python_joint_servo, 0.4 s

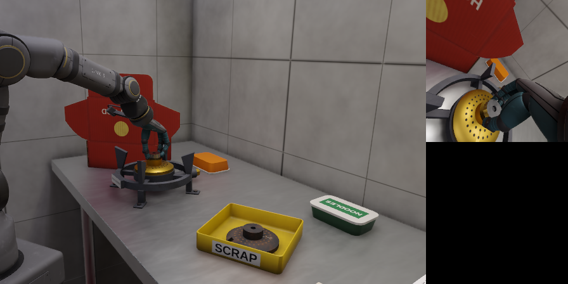R joints 91 14 80 109 -29 34 23, 496 -130 109, 0 1 -100, 94 -34 0, 31, tips 12 14 105, 18 57 106, 4 57 106. Torso joints 423. Base. Camera -329 -651 386, 90 37 -24, 39 -92 3
arm.servo_j([1.581, 0.236, 1.389, 1.903, -0.499, 0.589, 0.406])
arm.gripper.move(0.031)
arm.move_thumb(0.012, 0.014, 0.105)
arm.move_index(0.018, 0.057, 0.106)
arm.move_middle(0.004, 0.057, 0.106)
torso.move(0.423)
base.move(0.000, 0.000, 0.000)

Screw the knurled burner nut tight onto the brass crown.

arm.servo_j([1.230, 0.166, 1.114, 1.874, -0.738, 0.758, 1.015])
arm.gripper.move(0.011)
arm.move_thumb(0.017, 0.056, 0.087)
arm.move_index(0.017, 0.030, 0.093)
arm.move_middle(0.004, 0.042, 0.098)
